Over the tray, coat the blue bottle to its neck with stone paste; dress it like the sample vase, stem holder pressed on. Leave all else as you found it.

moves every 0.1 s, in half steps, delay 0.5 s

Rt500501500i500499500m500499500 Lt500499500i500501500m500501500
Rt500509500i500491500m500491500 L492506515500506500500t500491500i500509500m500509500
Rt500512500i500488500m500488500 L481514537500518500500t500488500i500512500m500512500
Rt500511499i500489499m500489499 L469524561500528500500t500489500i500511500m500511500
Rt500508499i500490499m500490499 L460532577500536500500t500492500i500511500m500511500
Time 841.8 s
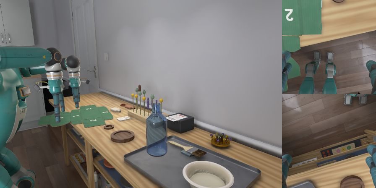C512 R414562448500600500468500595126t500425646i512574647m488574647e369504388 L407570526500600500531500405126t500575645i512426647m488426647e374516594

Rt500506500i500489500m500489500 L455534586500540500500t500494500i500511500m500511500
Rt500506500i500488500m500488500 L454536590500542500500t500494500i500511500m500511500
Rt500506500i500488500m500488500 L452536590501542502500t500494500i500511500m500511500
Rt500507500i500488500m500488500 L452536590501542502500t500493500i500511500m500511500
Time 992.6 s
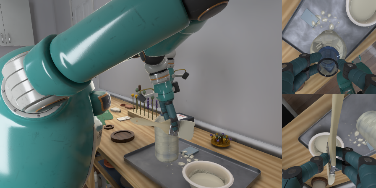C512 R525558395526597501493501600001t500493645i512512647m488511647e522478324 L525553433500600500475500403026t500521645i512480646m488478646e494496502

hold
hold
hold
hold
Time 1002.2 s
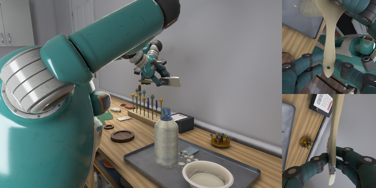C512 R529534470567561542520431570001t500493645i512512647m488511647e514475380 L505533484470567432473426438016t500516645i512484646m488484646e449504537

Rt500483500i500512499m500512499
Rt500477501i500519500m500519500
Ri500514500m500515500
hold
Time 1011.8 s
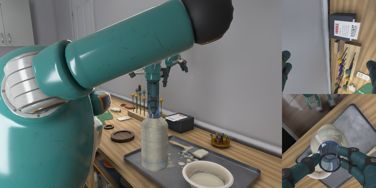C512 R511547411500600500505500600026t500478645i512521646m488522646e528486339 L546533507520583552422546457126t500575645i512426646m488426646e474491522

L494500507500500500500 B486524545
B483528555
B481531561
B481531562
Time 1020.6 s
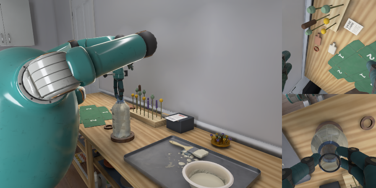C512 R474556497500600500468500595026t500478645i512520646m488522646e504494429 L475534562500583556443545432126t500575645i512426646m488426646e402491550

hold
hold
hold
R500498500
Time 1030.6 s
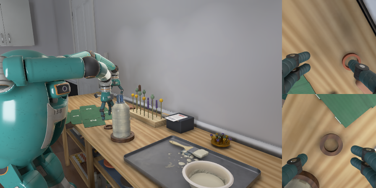C512 R449592534499600500534500594075t500453646i512546647m488546646e445515462 L445592671500600500600500491066t500542645i512459647m488459647e407505614

L524500487
hold
hold
hold
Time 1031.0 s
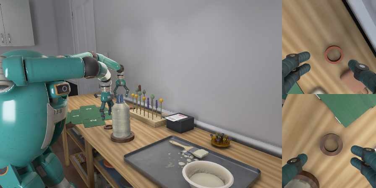C512 R449592534499600500534500594075t500453646i512546647m488546646e445515462 L459592665500600500600500491066t500542645i512459647m488459647e412507613

R503528505 L492528500
R504554507 L484556498
R502566509 L486570497
R503562507 L492566498
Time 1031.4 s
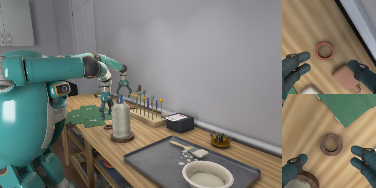C512 R449592534499600500534500594075t500453646i512546647m488546646e445515462 L464592663500600500600500491066t500542645i512459647m488459647e415509612

R501550502 L496554499
R500532500 L498534501
R500516500 L498516500
hold
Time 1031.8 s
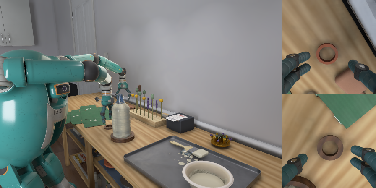C512 R450600535499600500534500594075t500453646i512546647m488546646e444519463 L462600662500600500600500491066t500542645i512459647m488459647e415511612

L500508500
Li500498500
hold
Rt500504500i500496501m500495501 Lt500496500i500504500m500504500
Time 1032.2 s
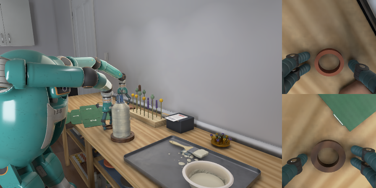C512 R450609535499600500534500594075t500453646i512546646m488546646e442526465 L461609662500600500600500491066t500542645i512460646m488460646e417517611

Rt500505500i500495500 Lt500495500i500505500m500505500
Ri500495500m500495500 Lt500495500
Rt500505500i500495500m500495500 Lt500495500i500505500m500505500
Rt500505500i500495500 Lt500495500
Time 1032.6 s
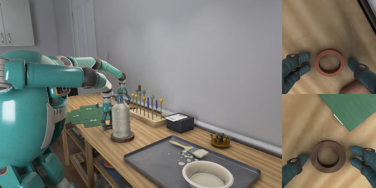C512 R450609535500600501534499594075t500453646i512546646m488546646e442526465 L461609662499600500600501491065t500542645i512460646m488460646e417518611

Ri500495500m500495500 Lt500495500i500505501m500505501
Rt500505500i500495500m500495500 Lt500495500
Rt500505500i500495500m500495500 Lt500495500i500505500m500505500
Rt500505500i500495500m500495500 Lt500495500i500505500m500505500
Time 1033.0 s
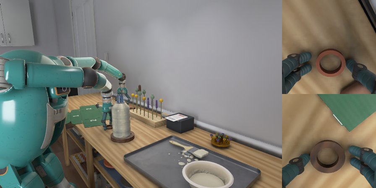C512 R450609536500600501534499594068t500458646i512542646m488544647e442526465 L460609662499600500600501491059t500538645i512462646m488462646e417518611

Rt500505500i500495500m500495500 Lt500495500i500505500m500505500
Rt500505500i500495500m500495500 Lt500495500i500505500m500505500
Rt500505500i500495500m500495500 Lt500499500i500501500m500501500
Rt500500499i500499500m500495500 Lt500493498i500505499m500506499
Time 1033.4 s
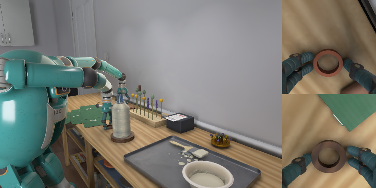C512 R450609535500600501534499594060t500463646i512539646m488541646e442526465 L460609662499600500600501491051t500533645i512465647m488464647e417518611

Rt500506499i500496500 Lt500487496i500510498m500510498
Rt500513497i500491499m500491499 Lt500483495i500514498m500514498
Rt500519495i500488498m500487498 Lt500485496m500514498
Rt500517496i500487498 L505506497t500485496i500514498m500515498
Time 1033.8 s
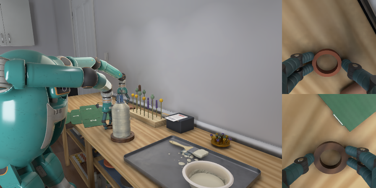C512 R450609535500600501534499594053t500466646i512535646m488538646e442526465 L460609662499600500600501491047t500530646i512467647m488466647e417518611

Rt500517496i500486498m500485498
Rt500516496
hold
hold
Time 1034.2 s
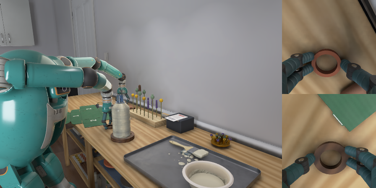C512 R450609536500600501534499594050t500468645i512534646m488537646e442526465 L460609662499600500600501491044t500527645i512467646m488466646e417518611

R500476498 L505482497
R501446496e510460494 L504456493
R507422489e516442483 L496436474
R508410481e520440474 L491434449
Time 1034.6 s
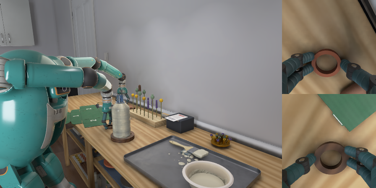C512 R450609536500600501534499594049t500469645i512534646m488537646e442526465 L460609662499600500600501491044t500527645i512467646m488466646e417518611

R513402472e522440466 L490436430
R517396469e521436462 L490436420
R519396470e517438463 L489438413
R517398469e512442466 L487440413
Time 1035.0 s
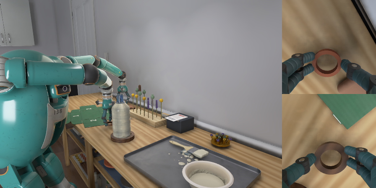C512 R450602535500600500534500594049t500469645i512534647m488537646e443523464 L461603661500600500600500491044t500528645i512468646m488467647e415514612

R517394469e508442467 L489438413
R517396469e503444468 L489438413
R520398466e501446467 L489440413
R524402458e500450463 L489440415e458484494
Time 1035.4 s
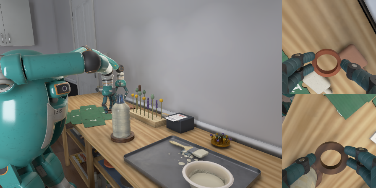C512 R453580529500600500534500594049t500469645i512534647m488537646e448509457 L459589646501600501600500491044t500528645i512468646m488467647e402497613

R534418444e505460452 L489440415
R543438430498500500500e508470438 L491438414
R548470419e514488429 L491440414498500501500
R551498415e517502428 L494442412
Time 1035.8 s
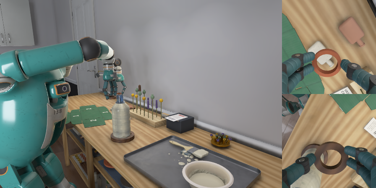C512 R457557523500600500534500594049t500469645i512534647m488537646e450496449 L457575627501600501600499491044t500528645i512468646m488467647e390488612

R543514432 L499448409
R529516453 L503452406
R514512476 L510460406
R504504493 L516466403
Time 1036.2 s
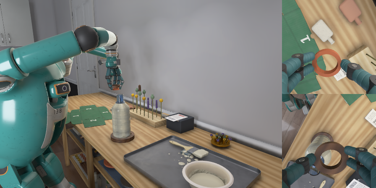C512 R465541509500600500534500594049t500469645i512534647m488537646e451487439 L455562609501600501600499491044t500528645i512468646m488467647e382485610

L523472401
L527478402
L533486401
L537492402
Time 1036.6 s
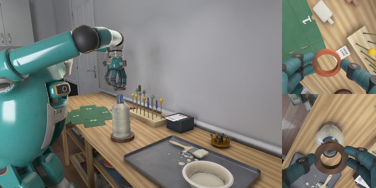C512 R473544496500600500534500594049t500469645i512534647m488537646e454489425 L455551589501600501600499491044t500528645i512468646m488467647e381485610

L540498407
L539500413e602520468
L530500431e579512469
R500500500 L522500452
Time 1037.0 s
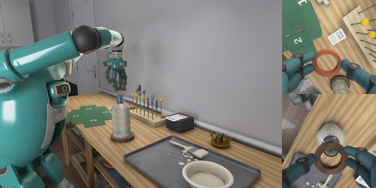C512 R473544496500600499534501594049t500469645i512534647m488537646e454489425 L460545568501600500600499491044t500528645i512468646m488467647e395488611

L510502476
L504500493
hold
L500500500
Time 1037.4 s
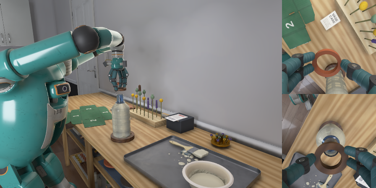C512 R473544496500600499534501594049t500469645i512534647m488537646e454489425 L468544548501600500600499491044t500528645i512468646m488467647e419494607

R500502500
R495516503
R490530506
R493530504
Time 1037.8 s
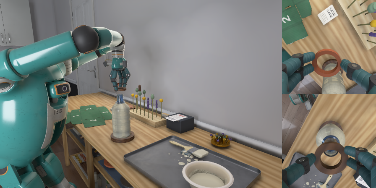C512 R473544496500600499534501594049t500469645i512534647m488537646e454489425 L470544543501600500600499491044t500528645i512468646m488467647e426496604

R498522501500502500500
R500522500
R500526500
R500530500
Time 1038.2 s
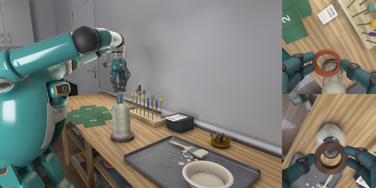C512 R472546496500600499534501594049t500469645i512534647m488537646e454489425 L470544543501600499600499491044t500528645i512468646m488467647e426496604

R500530500
R500528500
R500522500
R500514500
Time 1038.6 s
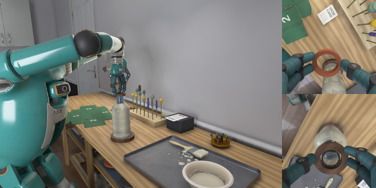C512 R472551497500600499535501594049t500469645i512534647m488537646e455492425 L470544543501600499600499491044t500528645i512468646m488467647e426496604

hold
hold
hold
Rt500508498i500493499m500492499
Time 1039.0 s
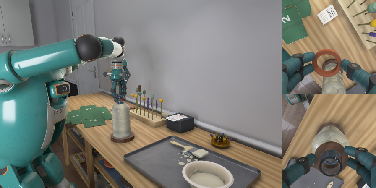C512 R472558497500600499535501594049t500469645i512534647m488537646e456496425 L470544543501600499600499491044t500528645i512468646m488467647e426496604

Rt500499500i500499500m500499500
Rt500499500i500502500m500502500
Rt500498500i500503500m500503500
Rt500497500i500504500m500504500
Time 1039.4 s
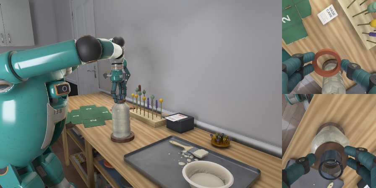C512 R472559497500600499535501594049t500469645i512534647m488537646e456497425 L470544543501600499600499491044t500528645i512468646m488467647e426496604

Rt500490500i500508500m500508500
Rt500487500i500510500m500509500
Rt500490500m500505500
Ri500504500m500501500
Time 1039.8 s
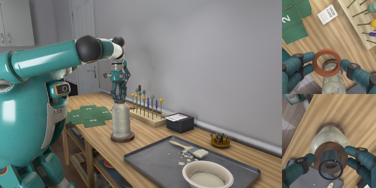C512 R472559497500600499535501594053t500467645i512535647m488538647e456497425 L470544543501600499600499491044t500528645i512468646m488467647e426496604

hold
R500486500
R500464500e493474503
R497446495
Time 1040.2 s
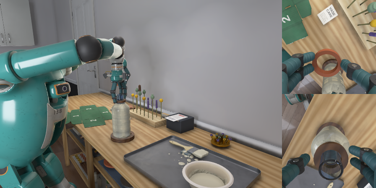C512 R472559497500600499535501594072t500456646i512544647m488546647e456497425 L470544543501600499600499491044t500528645i512468646m488467647e426496604

R493436488
R486434472 L501502486
R476432451 L503498460
R470438434 L504496429
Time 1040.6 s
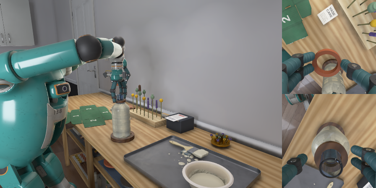C512 R472557497499600499535501594076t500453645i512546647m488547647e456496425 L470544543501600499600499491044t500528645i512468646m488467647e426496604

R466446424e482464426 L507494407
R464474424 L508494397
R462512423 L506496395e580502420
R467546431 L506494395e571494416
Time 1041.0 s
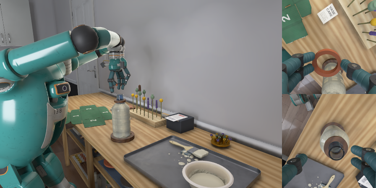C512 R470543493500600499535501594076t500453645i512546647m488547647e454489422 L470544541501600499600499491044t500528645i512468646m488467647e427496603

R473570440500500500500 L507494399500500500500
R477580447 L506496413
R478576452 L503496433
R480564461 L501498459500500500500
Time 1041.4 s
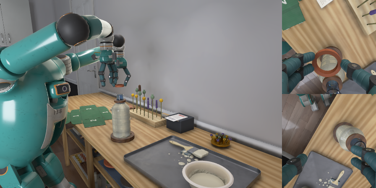C512 R462535477500600500535500594076t500453645i512546647m488547647e451483406 L472543521501600500600499491044t500528645i512468646m488467647e442498592

R484550472500502500500
R492530482
R497512493
hold
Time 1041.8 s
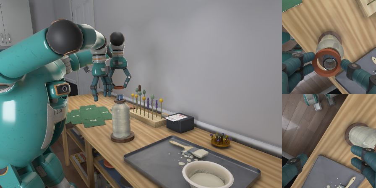C512 R456549464500600500534500594076t500453645i512546647m488547647e449489391 L473542501500600500600500491044t500528645i512468646m488467647e456497575

R500500500
hold
L502512499
L504532499
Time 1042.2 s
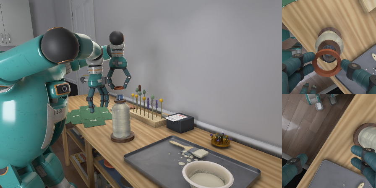C512 R453559458500600500535500594076t500453645i512546647m488547647e448495384 L473542497500600500600500491044t500528645i512468646m488467647e458497570

L504540499
L504532499
L502528499
L500530500
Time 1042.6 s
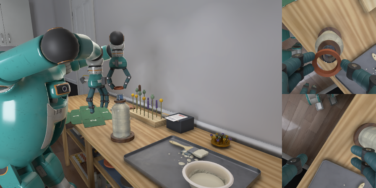C512 R453559458500600500535500594076t500453645i512546647m488547647e448495384 L473542497500600500600500491044t500528645i512468646m488467647e458497570

L500532500
L500530500
L500522500
hold
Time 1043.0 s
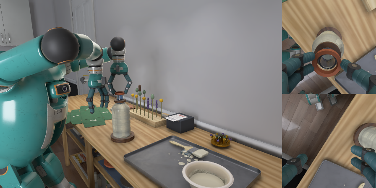C512 R453559458500600500535500594076t500453645i512546647m488547647e448495384 L474549497500600500600500491044t500528645i512468646m488467647e459500570

hold
hold
hold
hold
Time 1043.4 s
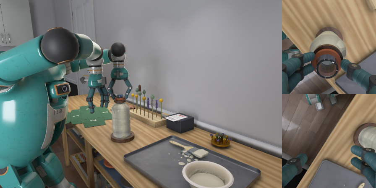C512 R453559458500600500535500594076t500453645i512546647m488547647e448495384 L474556497500600500600500491044t500528645i512468646m488467647e459504571

hold
hold
L500500500
hold
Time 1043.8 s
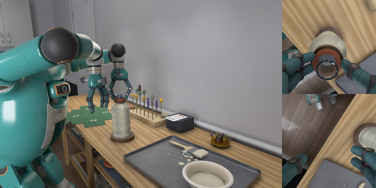C512 R453559458500600500535500594076t500453645i512546647m488547647e448495384 L474556497500600500600500491044t500528645i512468646m488467647e460504571

hold
hold
hold
hold
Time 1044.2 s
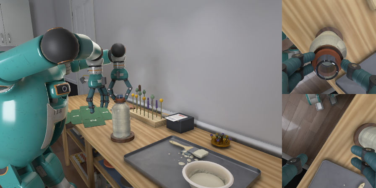C512 R453559458500600500535500594076t500453645i512546647m488547647e448495384 L474556497500600500600500491044t500528645i512468646m488467647e460504571

hold
hold
Rt500504500i500496500m500496500 Lt500489497i500510498m500511498
Rt500505500m500495500 Lt500496499i500503499m500504499
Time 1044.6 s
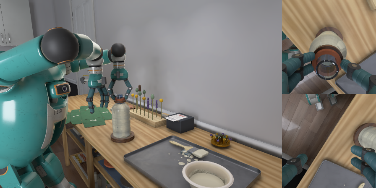C512 R453559458500600500535500594076t500453645i512546647m488547647e448495384 L474556497500600500600500491044t500528645i512468646m488467647e460504571

Rt500501500i500500499m500499500 Lt500501500i500499500m500499500
Rt500505500i500497500m500496500 Lt500502500i500498500m500498500
Rt500501500i500498500m500498500 Lt500503500i500497500m500497500
Rt500506500i500495500m500495500 Lt500504500i500496500m500496500
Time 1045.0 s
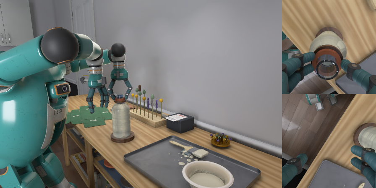C512 R453559458500600500535500594076t500453645i512546647m488546647e448495384 L474556497500600500600500491044t500528645i512468646m488467647e460504571

Rt500499500i500499500m500499500 Lt500514500i500488500m500488500
Rt500499500 Lt500521500i500481500m500481500
Rm500501500 Lt500522500i500481500m500481500
Li500488500m500489500
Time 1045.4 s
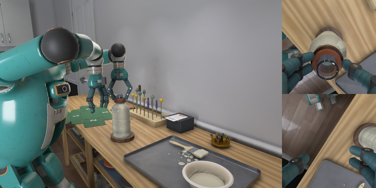C512 R453559458500600500535500594067t500458646i512542647m488542647e448495384 L474556497500600500600500491048t500531645i512467646m488465647e460504571

hold
hold
hold
hold
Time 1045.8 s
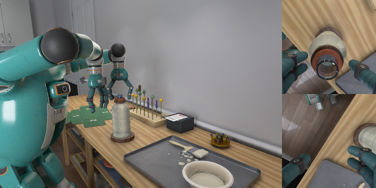C512 R453559458500600500535500594065t500459646i512540647m488540647e448495384 L474556497500600500600500491079t500547646i512452647m488450647e460504571

R502500499 L500496500
R517500496 L500482500
R532500493 L500464500
R535500492 L500452500
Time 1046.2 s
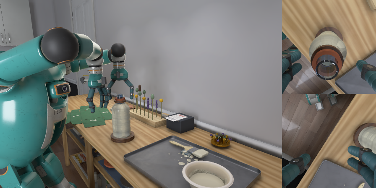C512 R453559458500600500535500594065t500458646i512540647m488540647e448495384 L474556497500600500600500491097t500557646i512444647m488443647e460504571

R530500493 L500448500
R517500496 L500452500
R507502497 L500464500
L500480500
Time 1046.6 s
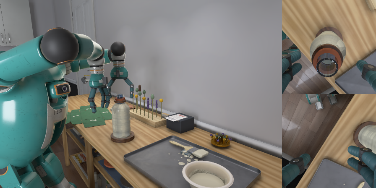C512 R456559457500600500535500594065t500458646i512540647m488540647e448495384 L474553497501600500600499491097t500558646i512444647m488443647e459503571

R500500500
hold
hold
hold
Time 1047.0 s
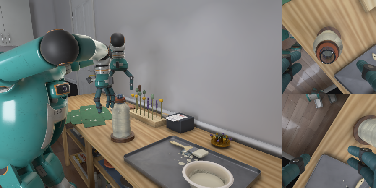C512 R461559456500600500535500594065t500458646i512541647m488540647e448496383 L474543497500600500600500491097t500558646i512444647m488443647e459498570

B502498498
B507493495
B512488491
B517484487
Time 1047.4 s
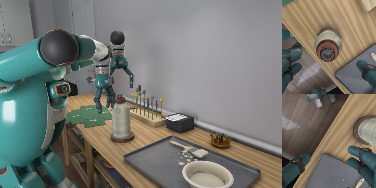C512 R461559456500600500535500594065t500458646i512541647m488540647e448496383 L474541497500600500600500491097t500558646i512444647m488443647e459497569

B521480483
B525475481
B529472478
B532469475
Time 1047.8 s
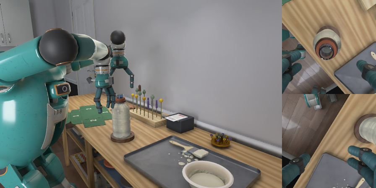C512 R462558454500600500536500593065t500458646i512541647m488540647e449496381 L475541495501600500600499490097t500558646i512444647m488443647e460497567

B534466473
B536463472
B538462471
B539461470
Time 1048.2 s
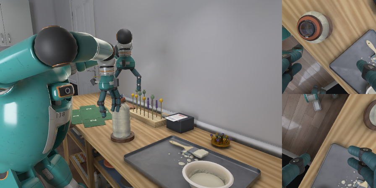C512 R469558439500600500541500591065t500458646i512541647m488540647e452496369 L485541479500600500599500485097t500558646i512444647m488443647e472497554

B539461469
B538462469
B537463470
B536464472
